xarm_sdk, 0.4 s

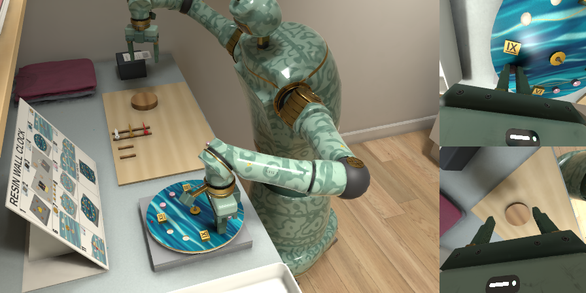R 502 -320 163, 1 0 -100, -92 40 -1, 80. L 460 464 66, -1 0 -100, 0 -100 0, 14. Base. Camera 675 1110 820, -25 -76 -60, -95 31 1
right.set_servo_cartesian([502.4, -320.5, 163.1, -179.5, 0.2, -113.5])
right.set_gripper_position(618)
left.set_servo_cartesian([460.5, 464.2, 66.1, 179.9, 0.8, 0.0])
left.set_gripper_position(110)
base.move(0.0, 0.0, 0.0)

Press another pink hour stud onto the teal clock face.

right.set_servo_cartesian([502.4, -320.7, 163.3, -179.5, 0.3, -113.5])
left.set_servo_cartesian([460.4, 464.1, 66.7, 179.4, 0.8, 0.0])
left.set_gripper_position(210)
base.move(0.0, -0.1, 0.0)
